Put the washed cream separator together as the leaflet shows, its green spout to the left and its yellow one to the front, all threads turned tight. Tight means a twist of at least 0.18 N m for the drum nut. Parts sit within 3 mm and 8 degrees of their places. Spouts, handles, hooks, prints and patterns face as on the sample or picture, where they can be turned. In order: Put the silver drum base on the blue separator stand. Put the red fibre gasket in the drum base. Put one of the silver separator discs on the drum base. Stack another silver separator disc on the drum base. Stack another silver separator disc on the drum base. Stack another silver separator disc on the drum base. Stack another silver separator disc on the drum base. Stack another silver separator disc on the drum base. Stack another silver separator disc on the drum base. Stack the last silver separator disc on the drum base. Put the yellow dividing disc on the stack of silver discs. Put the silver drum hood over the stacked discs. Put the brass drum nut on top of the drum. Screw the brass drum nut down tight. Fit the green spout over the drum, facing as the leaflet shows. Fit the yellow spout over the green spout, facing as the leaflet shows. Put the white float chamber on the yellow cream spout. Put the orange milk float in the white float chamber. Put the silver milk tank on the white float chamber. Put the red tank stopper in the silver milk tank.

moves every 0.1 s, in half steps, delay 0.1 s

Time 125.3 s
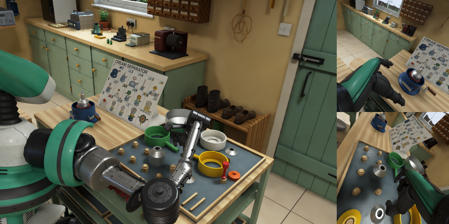C527 R520662473499600501468499595038t515510614i515583615m506544575r490540566l479539559e497631378 L345644567581558511514500401096t515512623i523394624m506394625r490460566l479461560e263639469

R547566459e487510484
R529562475e492510492
R512546488e494508494
R502528496e500504502
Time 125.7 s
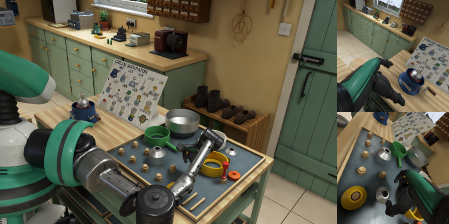C527 R527674467499600500468499595038t515510614i515583615m506544575r490540566l479539559e495633375 L345644567581558511514500401096t515512623i523394624m506394625r490460566l479461560e263639469

R500510500
R500500500500498500500
R500498500
hold
